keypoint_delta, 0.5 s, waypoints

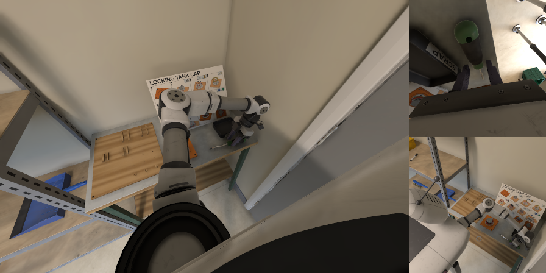R 140 557 444, -40 91 -13, 29 0 -96, 38. Base. Camera 1390, 0 76 65, 100 0 0

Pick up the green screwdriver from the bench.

R500514500500500500500500500 B500500500
